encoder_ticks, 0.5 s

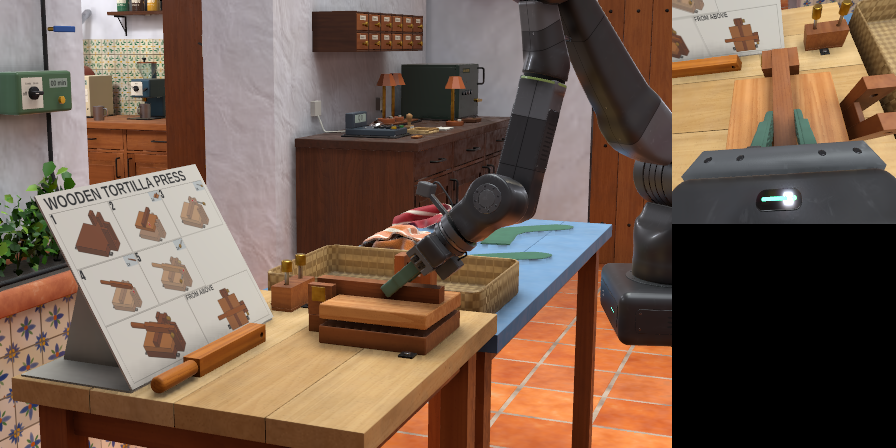R joints -28 47 118 -125 38 -14, 536 163 83, 72 -20 -67, -29 -96 -2, 28. Torso joints 472. Base. Camera 424 1796 468, 12 -98 -17, -99 -12 0
1734,2584,3394,624,2486,1887,28,472,0,0,2048

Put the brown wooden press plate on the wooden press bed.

1728,2601,3390,627,2500,1887,0,472,0,0,2048
